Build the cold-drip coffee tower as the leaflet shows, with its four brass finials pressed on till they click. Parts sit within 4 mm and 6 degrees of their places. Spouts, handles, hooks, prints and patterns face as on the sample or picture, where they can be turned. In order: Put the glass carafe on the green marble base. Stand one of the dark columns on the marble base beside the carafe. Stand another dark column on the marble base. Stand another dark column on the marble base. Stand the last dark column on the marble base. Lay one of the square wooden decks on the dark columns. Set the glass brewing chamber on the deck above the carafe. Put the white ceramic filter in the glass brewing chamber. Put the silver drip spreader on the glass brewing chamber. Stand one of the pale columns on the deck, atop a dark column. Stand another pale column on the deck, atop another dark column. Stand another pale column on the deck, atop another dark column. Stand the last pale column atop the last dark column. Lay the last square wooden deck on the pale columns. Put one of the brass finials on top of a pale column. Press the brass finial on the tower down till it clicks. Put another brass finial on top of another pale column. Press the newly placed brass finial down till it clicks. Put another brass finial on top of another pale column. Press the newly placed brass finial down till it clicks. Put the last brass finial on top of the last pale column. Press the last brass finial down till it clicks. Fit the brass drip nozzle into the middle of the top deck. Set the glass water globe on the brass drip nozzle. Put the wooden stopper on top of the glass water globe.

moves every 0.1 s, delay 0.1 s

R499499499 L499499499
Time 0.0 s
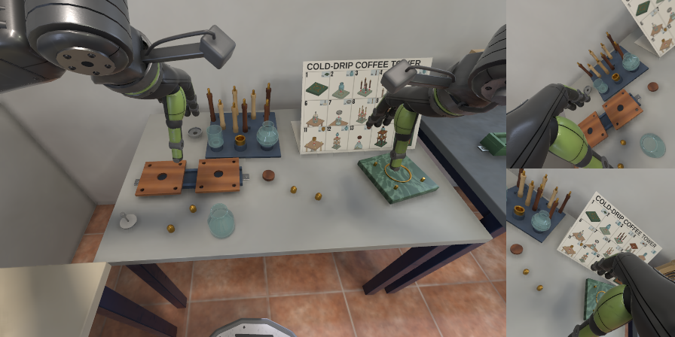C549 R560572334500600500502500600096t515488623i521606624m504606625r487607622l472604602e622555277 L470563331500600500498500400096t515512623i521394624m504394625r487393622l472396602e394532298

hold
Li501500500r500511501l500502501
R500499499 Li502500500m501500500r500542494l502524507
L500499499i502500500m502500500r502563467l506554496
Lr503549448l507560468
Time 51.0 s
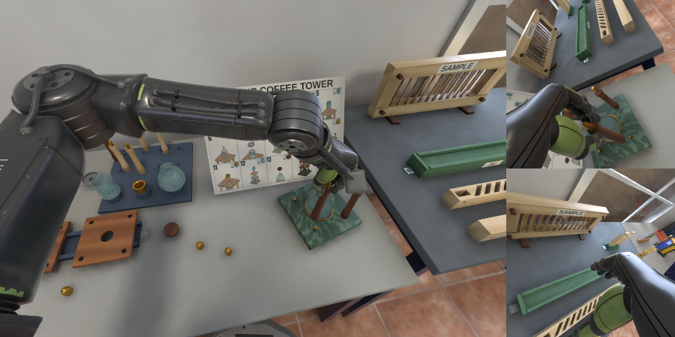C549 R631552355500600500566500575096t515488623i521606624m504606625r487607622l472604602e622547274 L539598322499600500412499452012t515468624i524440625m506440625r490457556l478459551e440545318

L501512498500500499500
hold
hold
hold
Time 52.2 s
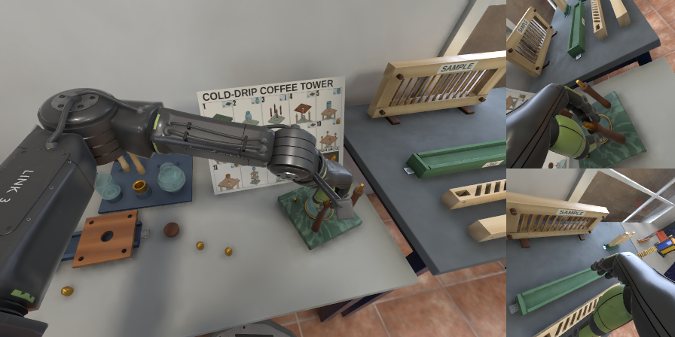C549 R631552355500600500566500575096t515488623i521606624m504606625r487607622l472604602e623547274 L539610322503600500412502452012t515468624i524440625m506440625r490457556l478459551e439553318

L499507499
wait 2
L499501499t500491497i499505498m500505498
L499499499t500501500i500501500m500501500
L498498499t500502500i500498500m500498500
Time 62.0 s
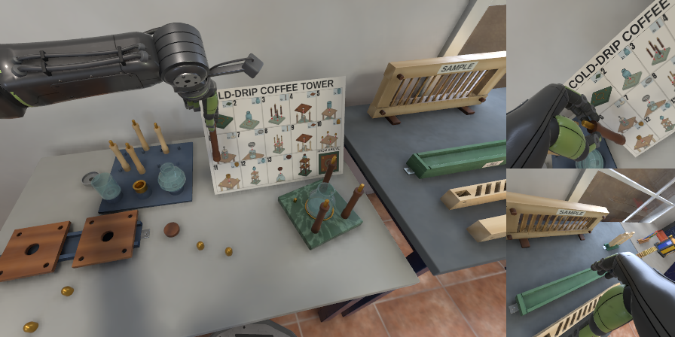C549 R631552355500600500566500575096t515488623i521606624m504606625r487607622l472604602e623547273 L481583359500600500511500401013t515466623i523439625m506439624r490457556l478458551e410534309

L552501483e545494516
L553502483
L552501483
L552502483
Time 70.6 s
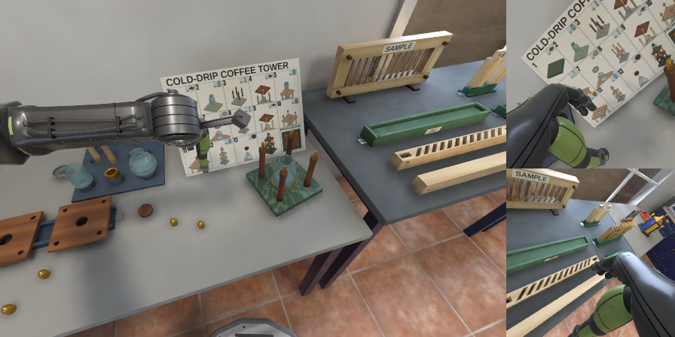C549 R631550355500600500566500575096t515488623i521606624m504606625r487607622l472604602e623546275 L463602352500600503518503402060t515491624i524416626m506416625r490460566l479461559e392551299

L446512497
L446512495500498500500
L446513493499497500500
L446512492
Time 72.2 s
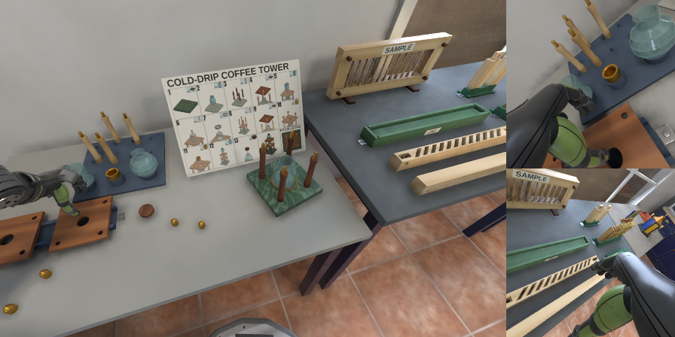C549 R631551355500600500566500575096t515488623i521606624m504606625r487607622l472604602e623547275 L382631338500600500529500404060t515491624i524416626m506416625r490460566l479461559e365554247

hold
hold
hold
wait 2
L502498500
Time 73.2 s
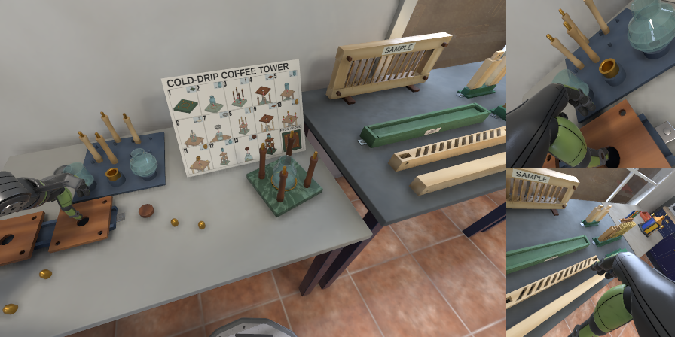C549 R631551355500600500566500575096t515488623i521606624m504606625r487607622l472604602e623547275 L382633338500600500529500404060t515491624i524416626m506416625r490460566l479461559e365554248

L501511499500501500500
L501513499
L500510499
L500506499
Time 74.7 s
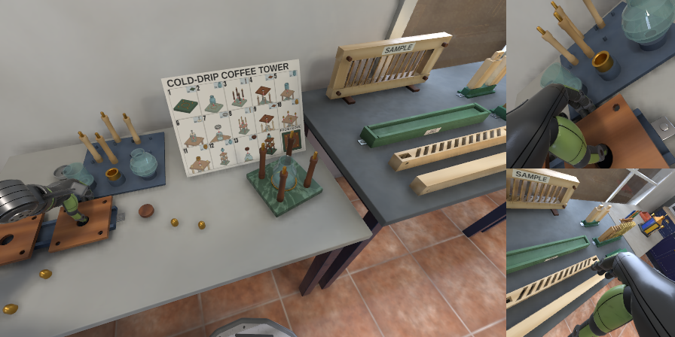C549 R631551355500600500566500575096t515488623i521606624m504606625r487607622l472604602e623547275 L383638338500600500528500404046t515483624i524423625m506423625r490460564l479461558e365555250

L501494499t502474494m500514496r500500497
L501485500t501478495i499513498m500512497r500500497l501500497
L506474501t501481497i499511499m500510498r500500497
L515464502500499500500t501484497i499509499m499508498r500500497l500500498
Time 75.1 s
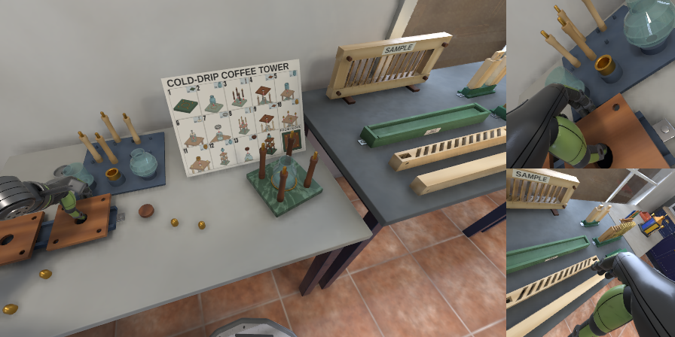C549 R631551355500600500566500575096t515488623i521606624m504606625r487607622l472604602e623547275 L384633339500600500528500404046t515484624i524423625m507423625r491460561l480461555e365554248

L526462505t501487498i499507499m500507499r499500497l500500498
L537466509499498500500t501489498i499506499m500506499
Re499500500 L545474511499497500500t501490499i499505499m500505499r500499498l500499498e505498528
L549481512500497500500e507498536
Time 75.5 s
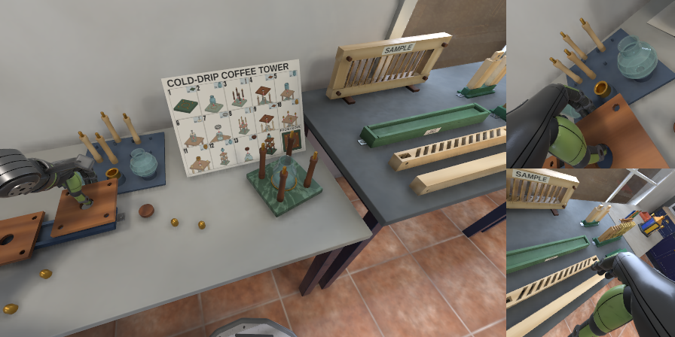C549 R631551355500600500566500575096t515488623i521606624m504606625r487607622l472604602e623547275 L398620342500600500532500405047t515485624i524423625m507423625r490460558l479460552e366554254

L550485513500497500500t501487499i499507500m500506499l500499499e510499541
L551487512499497500500t501484497i500508499m500507498r499499499l500499499e514501544
L551486511500497500500t501483497m500508498e518500545
L551486511500497499500t501484498r499498499l500499499e522497546
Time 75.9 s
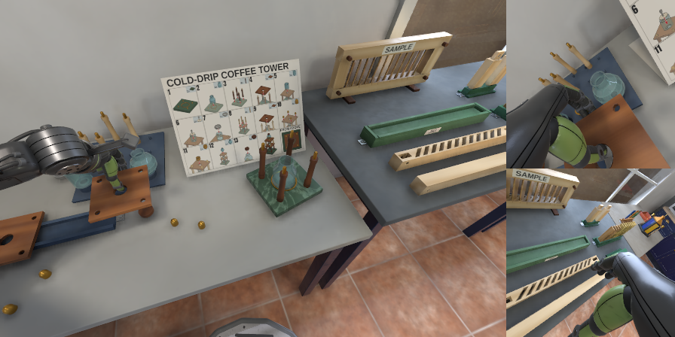C549 R631551355500600500566500575096t515488623i521606624m504606625r487607622l472604602e623547275 L420613347500600500536500407046t515484624i524423625m507423625r490459557l478459551e372553272

L551487512500497500500t501485498m499507499
L551487513500498500500
L551486512500498500500t501486498i499507499m499506499
L550486512500497500500t501487498i499506499
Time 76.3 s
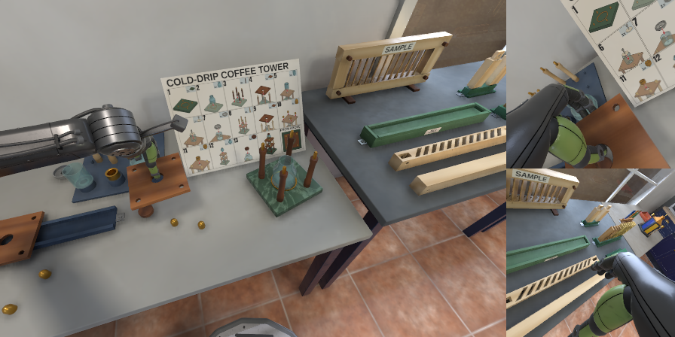C549 R631551355500600500566500575096t515488623i521606624m504606625r487607622l472604602e623547275 L442608353500600500540500408047t515485624i524423625m506423625r490457556l478458551e384552292

L550486512500497500500e540495539
L550486512500497499500e544492535
L550486512500497499500e547494532
L550487512500497500500t501486498e548494528
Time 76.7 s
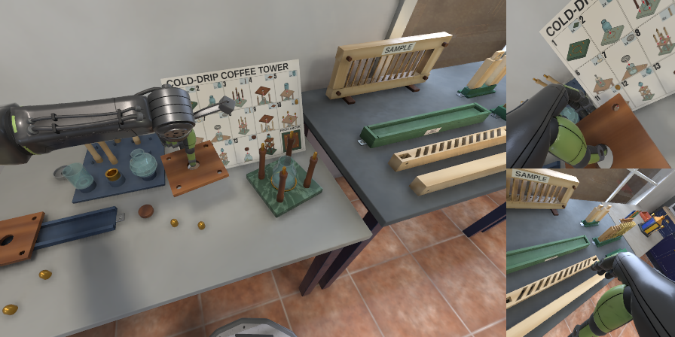C549 R631551355500600500566500575096t515488623i521606624m504606625r487607622l472604602e623547275 L464603358500600500544500410047t515485624i524423625m506423625r490457556l478458551e402550307

L550487512501497500500e549494524
L550486512501497500500i499507499e551493520
Re500498500 L550486512500497500500
L550486512500497500500
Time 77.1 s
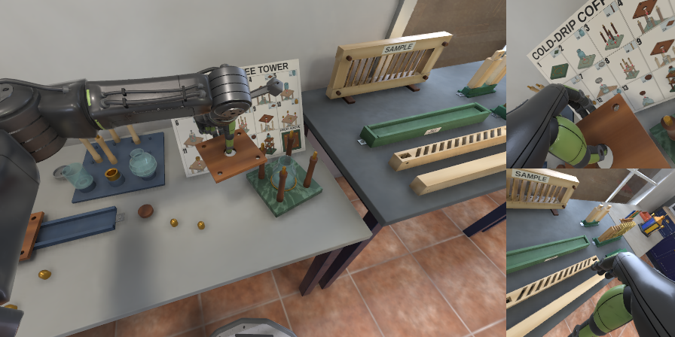C549 R631551355500600500566500575096t515488623i521606624m504606625r487607622l472604602e623547274 L486597364499600500548500412047t515485624i523423625m506423625r490457556l478458551e425547316

L550486512501497499500
L550487511500498499500
L548492511500498499500
L544502511
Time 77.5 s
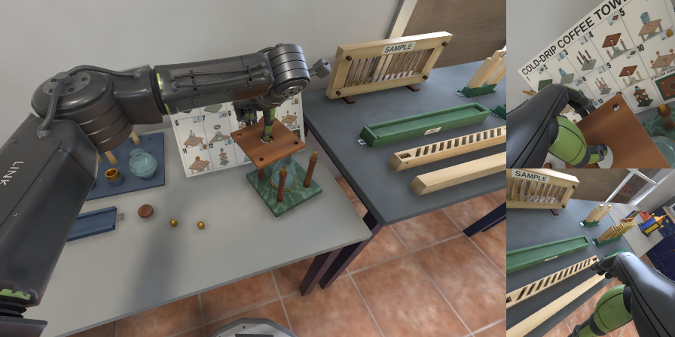C549 R631551355500600500566500575096t515488623i521606624m504606625r487607622l472604602e622547274 L507593369500600499551499414047t515485624i523423625m506423625r490457556l478458551e448545318

L532512508501499500500
L516517504
L503514501e509506499
L499507500
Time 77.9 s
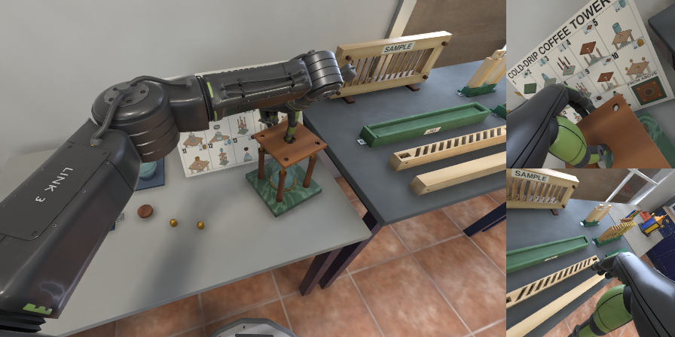C549 R630551355500600500566500575096t515488623i521606624m504606625r487607622l472604602e622547274 L517599371499600500552500415047t515485624i523423625m506423625r490457556l478458551e459549316

hold
Lt500486498
L499499498
hold
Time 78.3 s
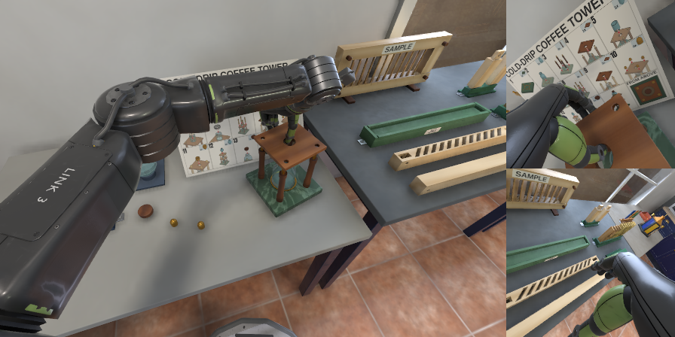C549 R630551355500600500566500575096t515488623i521606624m504606625r487607622l472604602e622547274 L517599371500600500552500415047t515485624i523423625m506423625r490457556l478458551e459549317

hold
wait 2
L498498498
hold
hold
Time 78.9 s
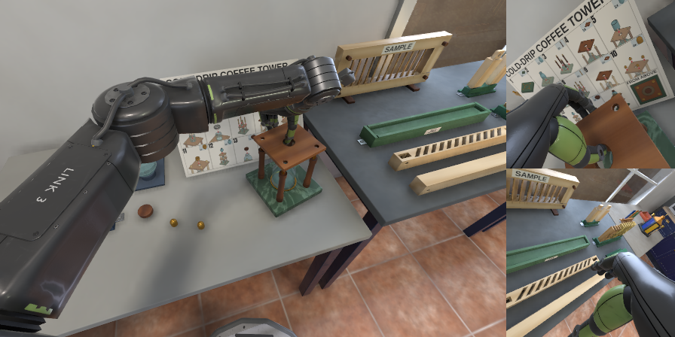C549 R630551355500600500566500575096t515488623i521606624m504606625r487607622l472604602e622547274 L516599371500600500552500415047t515485624i523423625m506423625r490457556l478458551e459549317

L498499499
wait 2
L499501499499501500500
L500504499498502501500
L500507498
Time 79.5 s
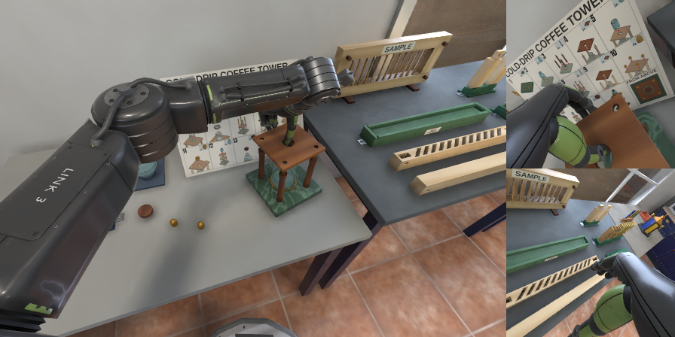C549 R630551355500600500566500575096t515488623i521606624m504606625r487607622l472604602e622547274 L516601371499600499551499414047t515485624i523423625m506423625r490457556l478458551e459549317

L500509498
L499510499
L499510499
L499510499
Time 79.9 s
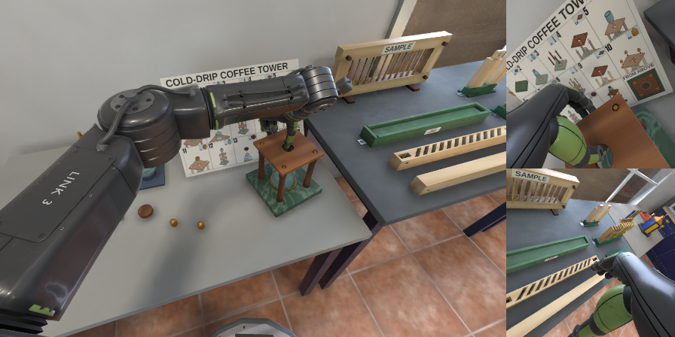C549 R630551355500600500566500575096t515488623i521606624m504606625r487607622l472604602e622547274 L517605371499600498551499414047t515485624i523423625m506423625r490457556l478458551e459552317

L499509499
L499505499
hold
hold
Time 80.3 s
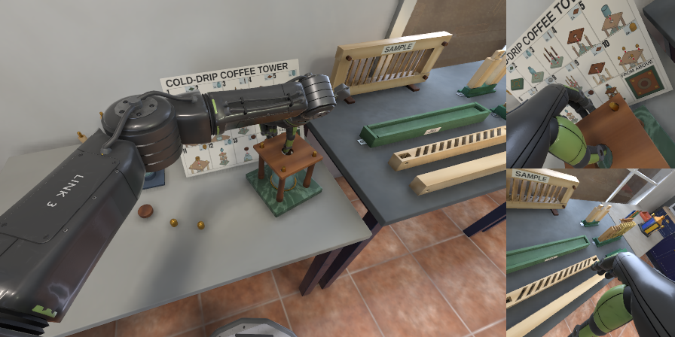C549 R630551355500600500566500575096t515488623i521606624m504606625r487607622l472604602e622547275 L517607371499600499551499414047t515485624i523423625m506423625r490457556l478458551e459553317

hold
L499500499t500493499i500503500m500503499
L499499499t501500500i500500501m500501500
L499498498t500502500i500498500m500498500
L499496498t500504500i500496500m500496500
L498489498t500507500i500492499m500492500r500501502l500501501
L495483498t500505500i500494500r501503503l501502505
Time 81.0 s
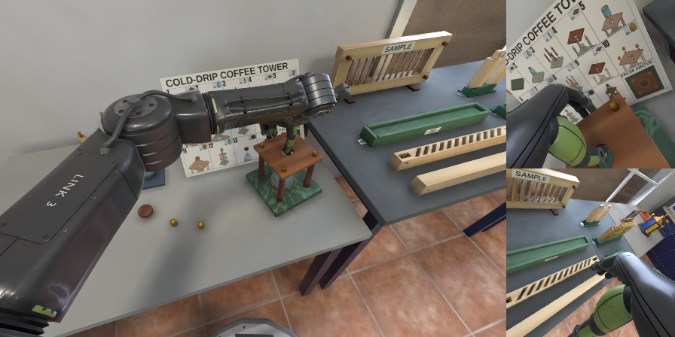C549 R630551355500600500566500575096t515488623i521606624m504606625r487607622l472604602e622547274 L517606371499600498551499414056t515490624i523418625m506418625r490458556l478459551e459553316

L482483497r500502506l500501504e484488503
L466486496r500501504l501502504
L453493496t500499500r500500503l501501504
L447498495500499500500r500500502l501501504
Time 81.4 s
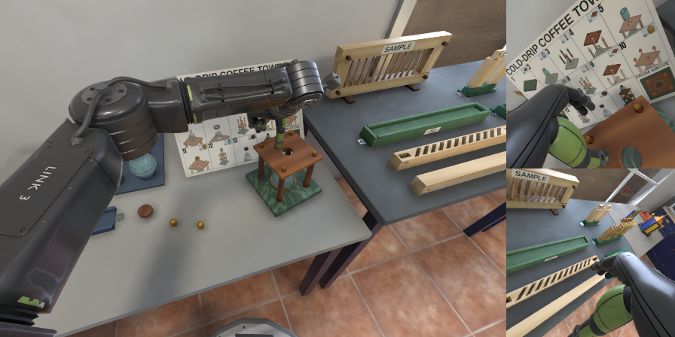C549 R630551355500600500566500575096t515488623i521606624m504606625r487607622l472604602e622547274 L504600370499600499551499414063t515492624i523415625m506415625r490460562l479461556e445549318

L445502494r500500502
L446502494500499500500r500500502e451498494
L446501494r500500502
L446500494500499500500r500500502
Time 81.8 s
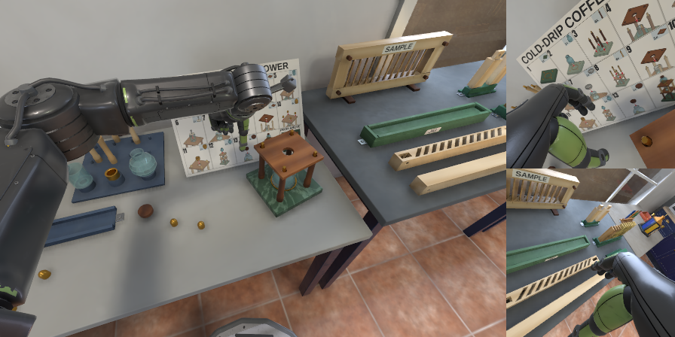C549 R631551355500600500566500575096t515488623i521606624m504606625r487607622l472604602e622547274 L481601368499600499552500414062t515491624i523415625m506415625r490460565l479461559e423548316

L446502495
L446502495
L446501495500499500500e458499479
L446501495e459498476
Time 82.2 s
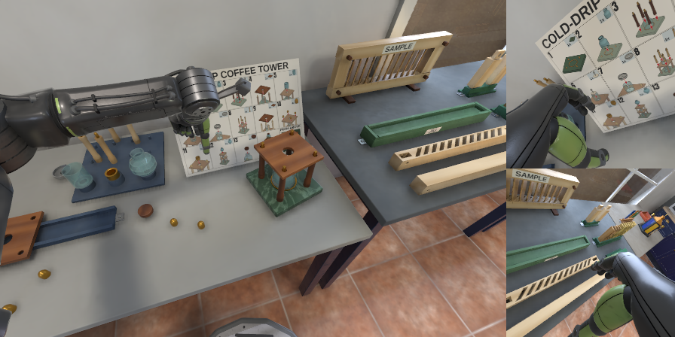C549 R631551355500600500566500575096t515488623i521606624m504606625r487607622l472604602e623547274 L459602366499600499553500415062t515491624i523415625m506415625r490460566l479461559e404549308

L446501494500499500500e460499473
L446502494e464500472
L445502495500499500500
L445502495
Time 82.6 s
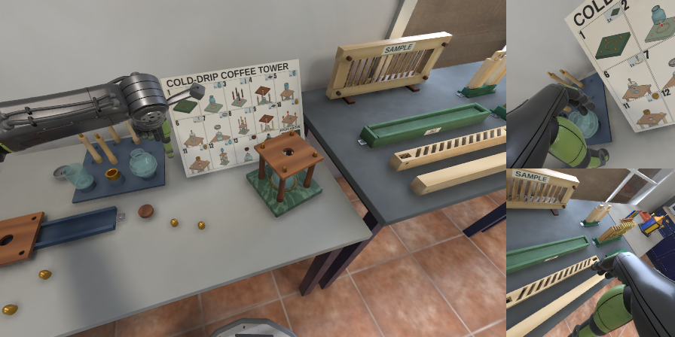C549 R631551355500600500566500575096t515488623i521606624m504606625r487607622l472604602e623547274 L439603365499600499554500416062t515491624i523415625m506415625r490460566l479461559e391549299

L446501495500499499500
L446501495
L446501494501498500500
L446501494e480500470
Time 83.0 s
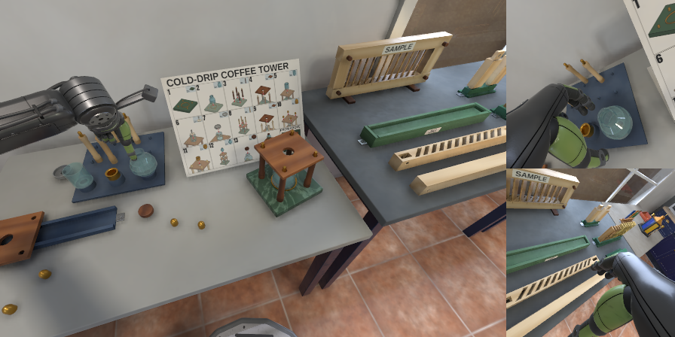C549 R631551355500600500566500575096t515488623i521606624m504606625r487607622l472604602e623547275 L413604363500600500555500417062t515491624i523415625m506415625r490460566l479461559e377551282

L446502495e483499472
L446502495500499500500e485500473
L447502494e488501475
L448503495e490501478
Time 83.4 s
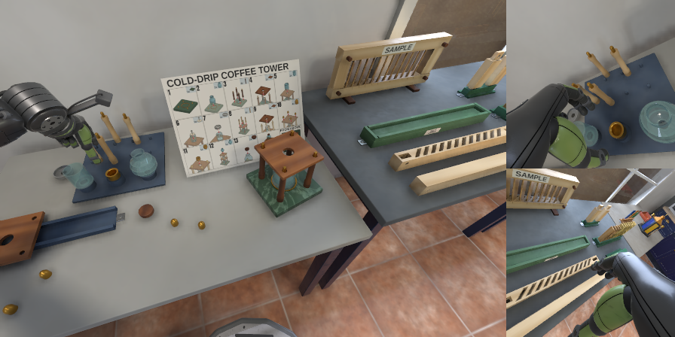C549 R631551355500600500566500575096t515488623i521606624m504606625r487607622l472604602e623547275 L390606361500600499556500417062t515491624i523415625m506415625r490460566l479461559e371551270

L452511496501499500500e493502483
L461520496
L476522497
L490519498
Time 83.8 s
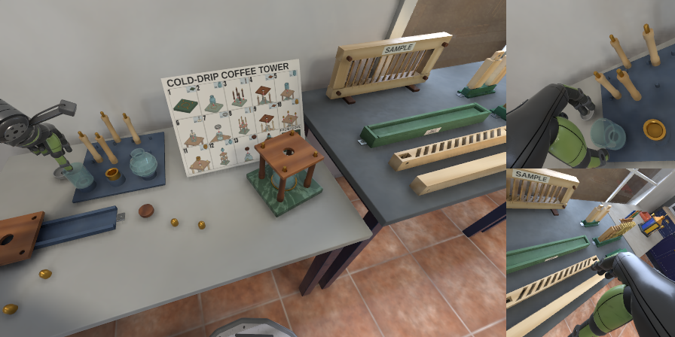C549 R631551355500600500566500575096t515488623i521606624m504606625r487607622l472604602e623547275 L373613360500600500557500418062t515491624i523415625m506415625r490460566l479461559e369553264

L498511499
hold
hold
hold
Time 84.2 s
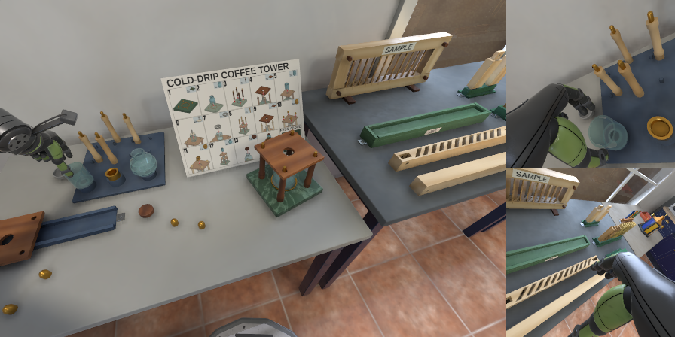C549 R631551355500600500566500575096t515488623i521606624m504606625r487607622l472604602e623547275 L372616359500600500557500418062t515491624i523415625m506415625r490460566l479461559e369553264

hold
hold
L501499500
hold
L501499499
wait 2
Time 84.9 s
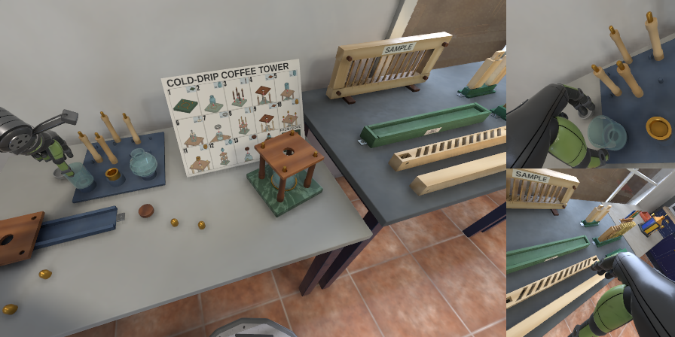C549 R631551355500600500566500575096t515488623i521606624m504606625r487607622l472604602e623547275 L373616360500600500557500418062t515491624i523415625m506415625r490460566l479461559e369553265

L500507499
L500514500
L501517500
L501514499
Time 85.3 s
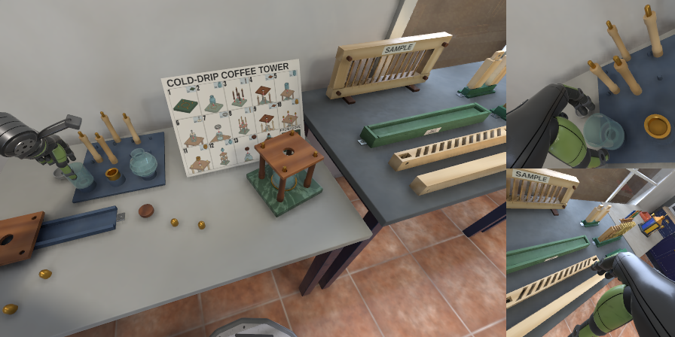C549 R631551355500600500566500575096t515488623i521606624m504606625r487607622l472604602e623547275 L373621360500600500557500418062t515491624i523415625m506415625r490460566l479461559e369555266

L500507499
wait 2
L500499499
Lt500495500i500505500m500505500
hold
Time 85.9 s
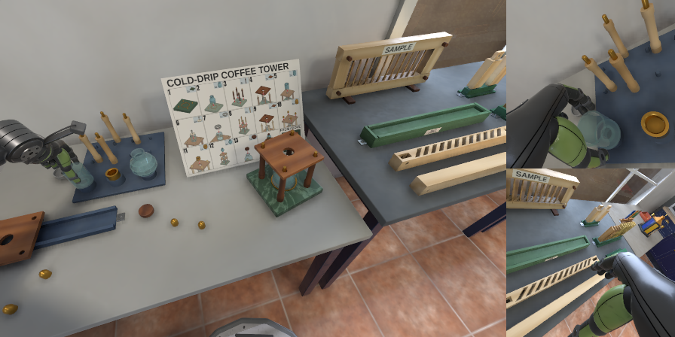C549 R631551355500600500566500575096t515488623i521606624m504606625r487607622l472604602e623547275 L373623360500600500557500418062t515491624i523415625m506415625r490460566l479461559e369555266

Lt500495500i500505500m500505500
Lt500496500i500505500m500505500
Lt500496500i500505500m501505500
Lt500501500i500501500m501501500
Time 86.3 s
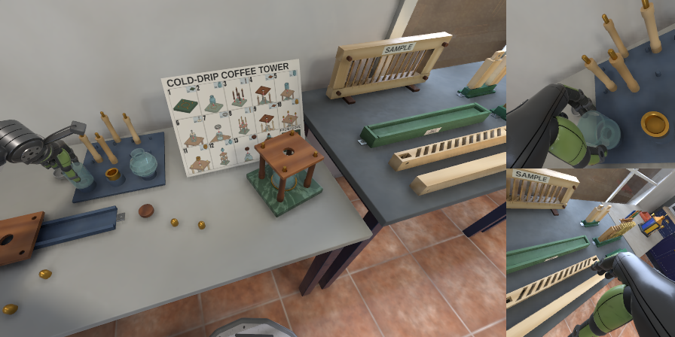C549 R631551355500600500566500575096t515488623i521606624m504606625r487607622l472604602e623547275 L373623360500600500557500418049t515486624i523422626m506421626r490460566l479461559e369555266

Lt501488498i500504499m500505498r500499499l500499499
Lt502476495i499510498m499510497r500500497l500500498
L500497499t503469493i499514498m499514496l501500497
L500490499t502473494i499513498m500513497r500500497l501500497
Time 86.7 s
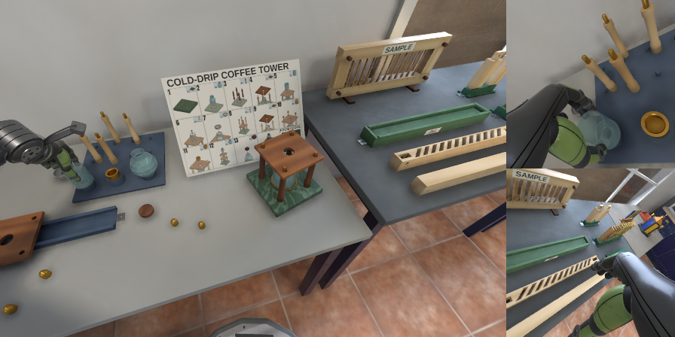C549 R631551355500600500566500575096t515488623i521606624m504606625r487607622l472604602e623547275 L373623360500600500557500418046t515483624i524423625m506422625r490460564l479461558e369555266

L500482499t501475495i499514498m500514497r500500497
L502473499t501479496i499512498m500512497r500500497l500500498
L507466499t501482497i499510499m500510498r500500497l500500498
L519461500500501500500t501486498i499507499m500508498l500499498
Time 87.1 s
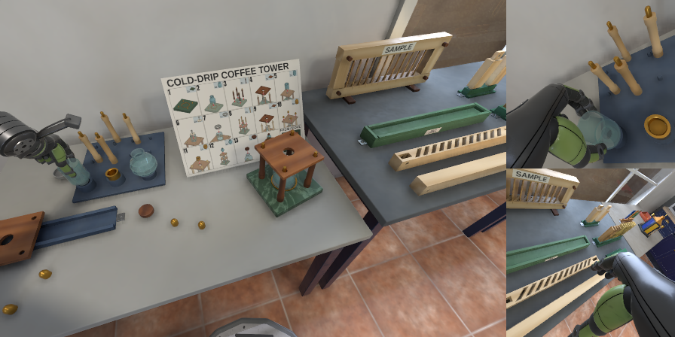C549 R631551355500600500566500575096t515488623i521606624m504606625r487607622l472604602e623547275 L374615360500600500557500418046t515484624i524424625m506423625r490460560l479461555e369553264

L531461500500502500500t501489498i499505499m500506498r500499497l500499498
Re500500499 L543469501500504500500t501491499i499504499m500505499l500499498e504491512
L550478501499504500500e507492518
L554485500499504500500t500488498i500506499m500506499r499499499l500499499e509494521
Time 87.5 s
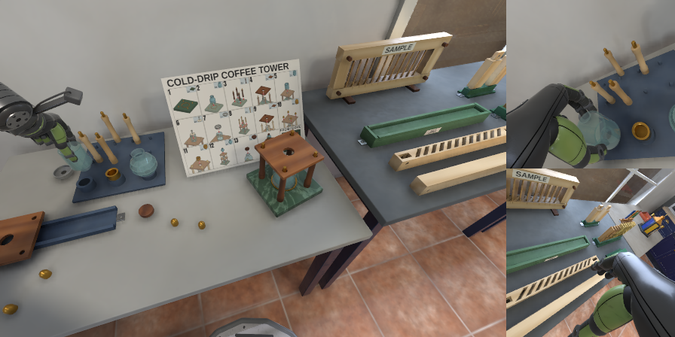C549 R631551355500600500566500575096t515488623i521606624m504606625r487607622l472604602e623547275 L388601360500600500554500416047t515485624i524423625m506423625r490459557l479460552e370550269

L555488500500505500500t501484497i500507499m500508498e510495522
L555489500500505500500t501483497i499508499r500499499l500499499
L555489500500504500500r500498499
L555490500500504500500
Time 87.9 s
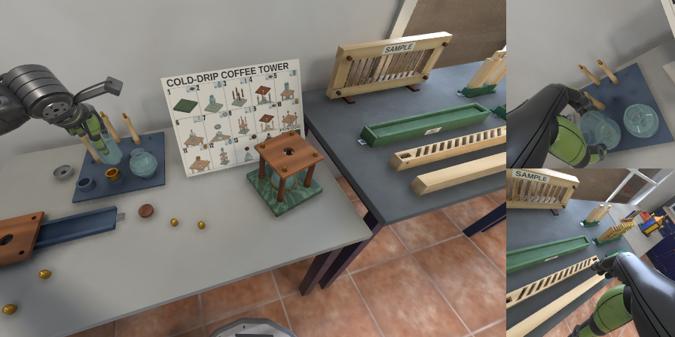C549 R631551355500600500566500575096t515488623i521606624m504606625r487607622l472604602e623547275 L412596360500600500548500412046t515484624i524423625m506423625r490458556l478458551e375548279

L555490501500505500500
L555490501500505499500e525492532
L555489500500505499500e527490531
L554489500500505500500e530492531
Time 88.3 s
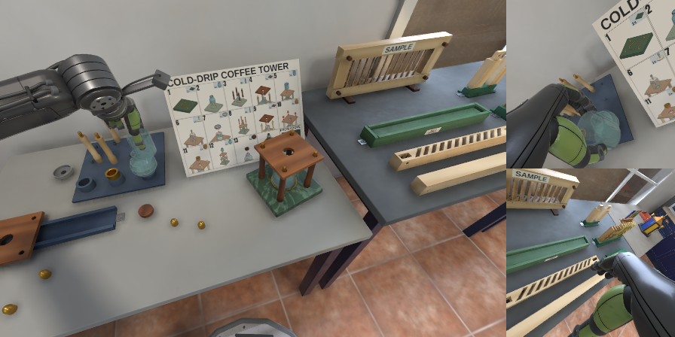C549 R631551355500600500566500575096t515488623i521606624m504606625r487607622l472604602e623547274 L435592361500600500542500409046t515484624i524423625m506423625r490457556l478458551e385545292

L554490500500504500500e534493531
L554490501500504500500e535494529
L554489501500505499500e538493527
L554489500500505499500e539492524
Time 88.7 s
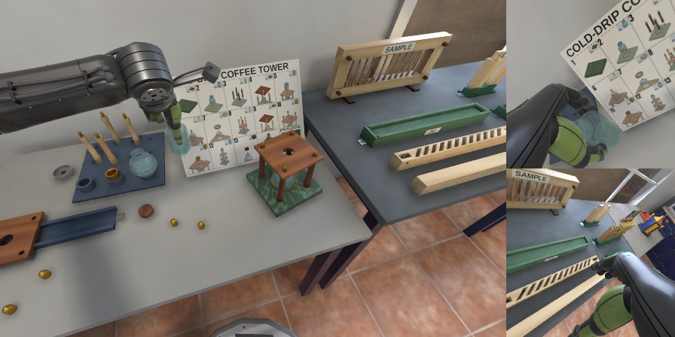C549 R631551355500600500566500575096t515488623i521606624m504606625r487607622l472604602e623547274 L459588361499600500536500407046t515484624i524423625m506423625r490457556l478458551e400542305

L554490500500505500500t501485498i499507499e542492522
L554489500500504500500e545493520
L554489500500504500500e546493517
L554489500501505499500e547494514
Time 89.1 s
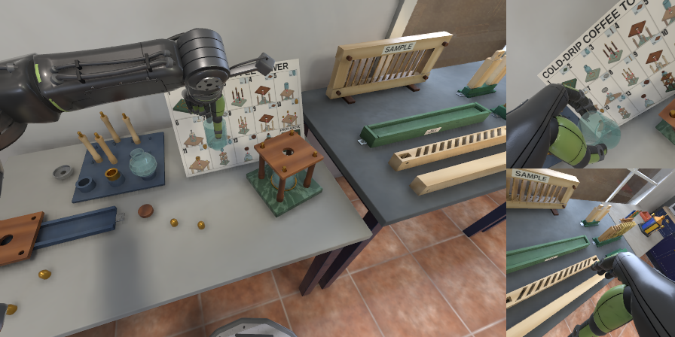C549 R631551355500600500566500575096t515488623i521606624m504606625r487607622l472604602e623547274 L483584362500600500530500404046t515484624i524423625m506423625r490457556l478458551e419539313

L553489501501505499500e548495511
L553489500500504500500e551495508
L553491500500504500500e551494504
L550500500
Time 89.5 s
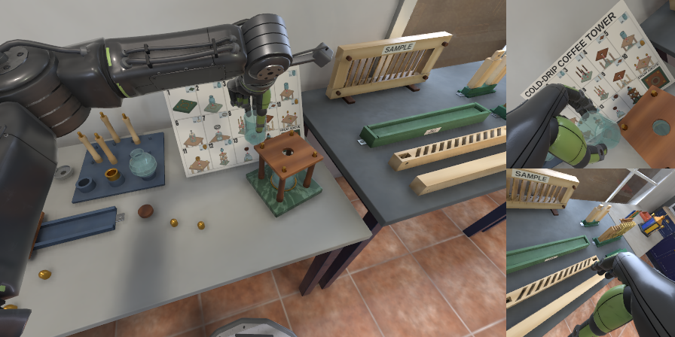C549 R631551355500600500566500575096t515488623i521606624m504606625r487607622l472604602e623547274 L506580362499600499523499403046t515484624i524423625m506423625r490457556l478458551e440536317

L544509500501502499500
L527516500
L510518500
L500512499
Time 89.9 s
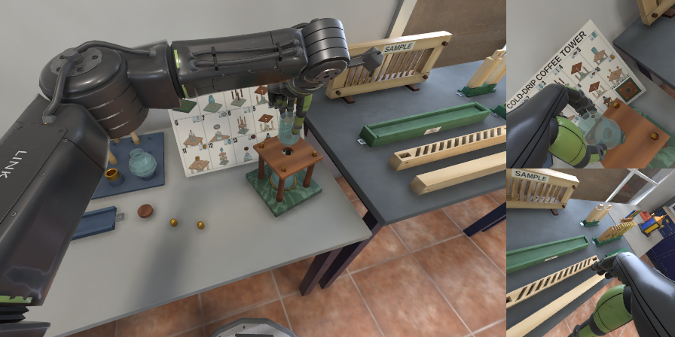C549 R630551355500600500566500575096t515488623i521606624m504606625r487607622l472604602e622547274 L522585362500600500521500402046t515484624i524423625m506423625r490457556l478458551e451540317

hold
hold
hold
hold
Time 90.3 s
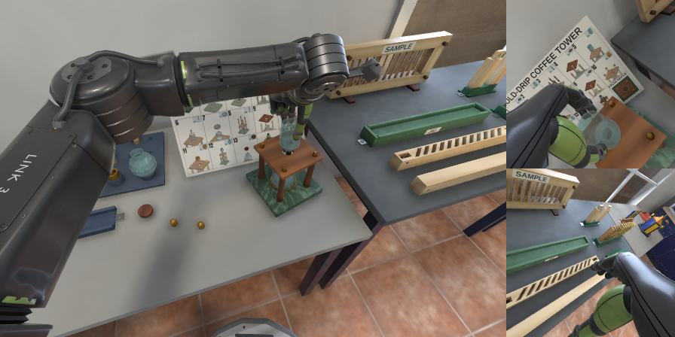C549 R630551355500600500566500575096t515488623i521606624m504606625r487607622l472604602e622547274 L522587362500600500521500402046t515484624i524423625m506423625r490457556l478458551e452540317

hold
hold
L497499499
hold
hold
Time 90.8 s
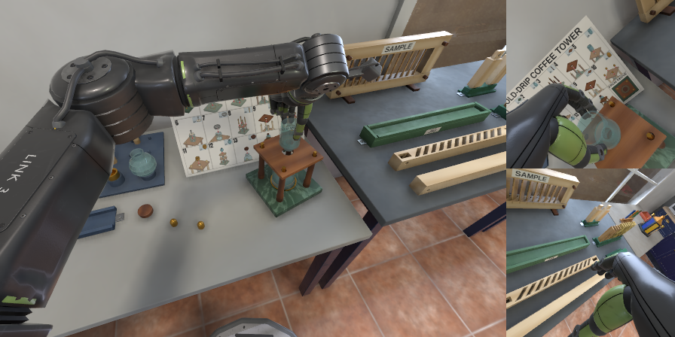C549 R631551355500600500566500575096t515488623i521606624m504606625r487607622l472604602e622547274 L522587362500600500521500402046t515484624i524423625m506423625r490457556l478458551e451540317

hold
L499501499500500501500
L499505499
L499507499
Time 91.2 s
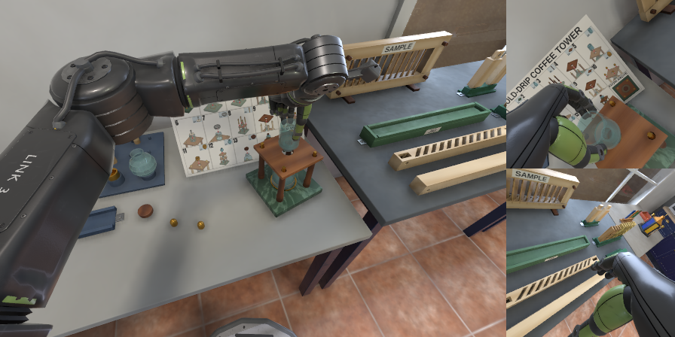C549 R631551355500600500566500575096t515488623i521606624m504606625r487607622l472604602e622547274 L522588362499600500521500402046t515484624i524423625m506423625r490457556l478458551e452541317

L499508499
L499508499
L499509498
L499508498
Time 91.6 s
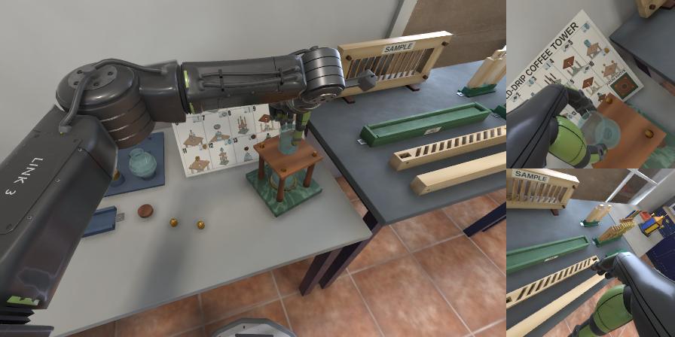C549 R631551355500600500566500575096t515488623i521606624m504606625r487607622l472604602e622547274 L522592362499600500521500402046t515484624i524423625m506423625r490457556l478458551e451543317

L498508499
hold
L499501499
hold
hold
